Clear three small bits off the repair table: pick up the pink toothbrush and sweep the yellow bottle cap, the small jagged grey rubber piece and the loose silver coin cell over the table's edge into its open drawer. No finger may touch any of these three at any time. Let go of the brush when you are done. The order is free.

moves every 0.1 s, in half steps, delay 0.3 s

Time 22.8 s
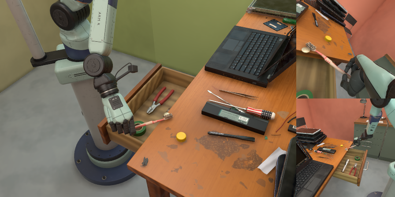C544 R466669389504599486545486412000t519536607i519555608m506545563r490543556l478541551e469548473

hold
hold
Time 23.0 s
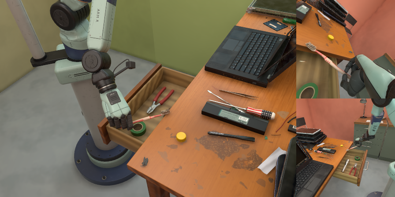C544 R464669394504599486545486412000t519536607i519555608m506545563r490543556l478541551e469547476

R500502502500500502500
hold
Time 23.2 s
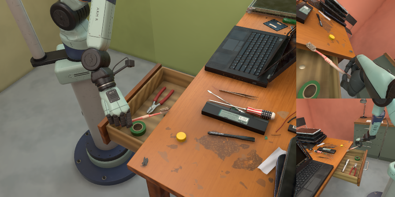C544 R464669395504599486545486412000t519536607i519555608m506545563r490543556l478541551e469546478

hold
R498484498500500498500
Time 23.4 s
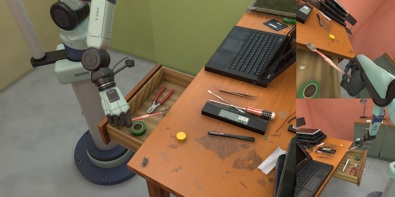C544 R464669395504599487545486412000t519536607i519555608m506545563r490543556l478541551e469546478

R497468495501500496500
R489450486503508495500
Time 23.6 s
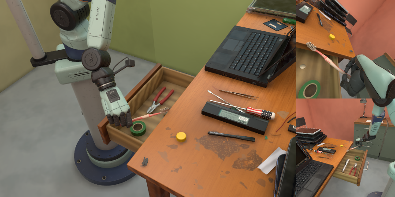C544 R464669395504599487545486412000t519536607i519555608m506545563r490543556l478541551e469546478

R483444477503518495500
R476450473502530498500
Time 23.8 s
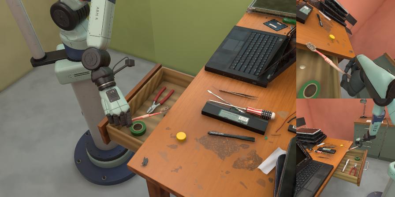C544 R464668395505599487545486412000t519536607i519555608m506545563r490543556l478541551e468546478

R475460469502538500500
R477476470500542502500
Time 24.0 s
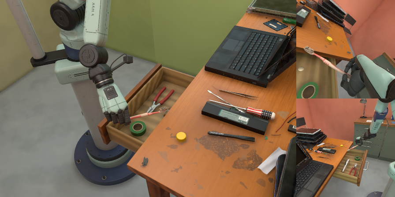C544 R463664394506599487543486411000t519536607i519555608m506545563r490543556l478541551e464542479

R480488474500544502500
R482496475501546504500
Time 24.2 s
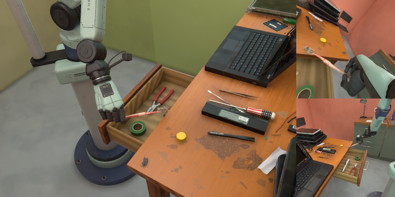C544 R461659392505599487534486407000t519536607i519555608m506545563r490543556l478541551e459538480

R482498475501546504500
R482500475501546504500
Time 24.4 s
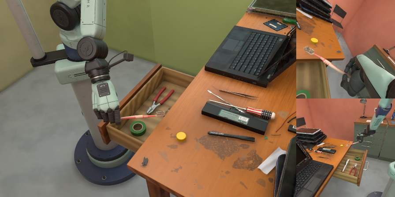C544 R459657389503599487522487403000t519536607i519555608m506545563r490543556l478541551e457537481

R482500475499546504500
R482500475499546504500
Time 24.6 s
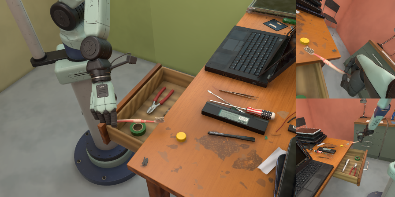C544 R457657387501599487509487401000t519536607i519555608m506545563r490543556l478541551e460538483

R482500475499544504500
R482500475501544504500
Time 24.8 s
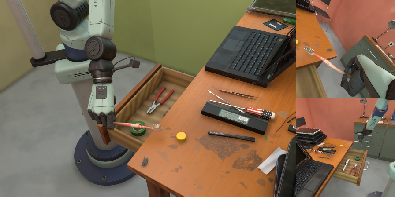C544 R455657385498599488495488401000t519536607i519555608m506545563r490543556l478541551e462539483

R482500475501544504500e523524485
R482500475501546504500e520524479
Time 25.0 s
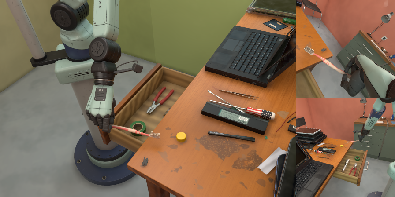C544 R454657382495599488482487403000t519536607i519555608m506545563r490543556l478541551e466542484

R483500477501544504500
R486500483501536504500
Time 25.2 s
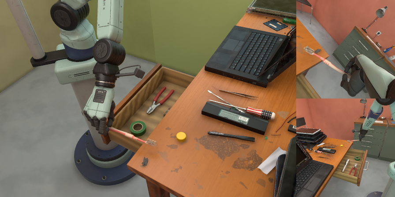C544 R452657380493599489469487406000t519536607i519555608m506545563r490543556l478541551e469544483

R491500488501526504500
R494500493
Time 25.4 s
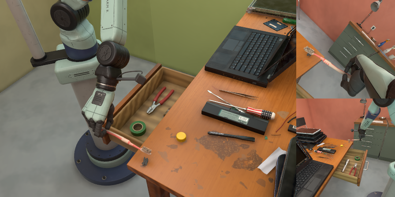C544 R450657378490599490457487411000t519536607i519555608m506545563r490543556l478541551e470546482

hold
hold
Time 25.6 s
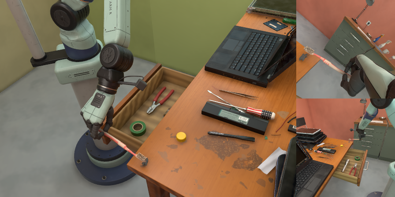C544 R449657377488599492448487416000t519536607i519555608m506545563r490543556l478541551e472548480

hold
R499512496497500495500
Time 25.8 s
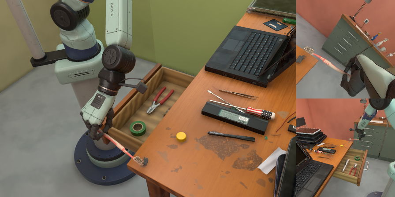C544 R449657376487599492445487418000t519536607i519555608m506545563r490543556l478541551e473549479

R497526495492500491500
R494538493491500488500
R495542495491498488500
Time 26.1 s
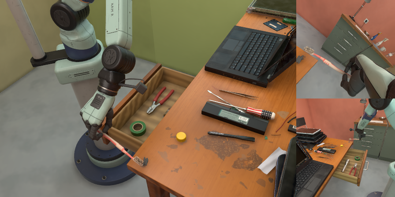C544 R449657376487599492444487418000t519536607i519555608m506545563r490543556l478541551e473549479

R497538497
R500534502
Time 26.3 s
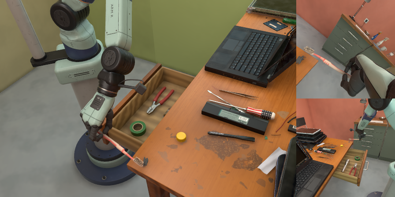C544 R448659376489599491444486418000t519536607i519555608m506545563r490543556l478541551e474550478

R508524509501496504500
R514516515506494509500
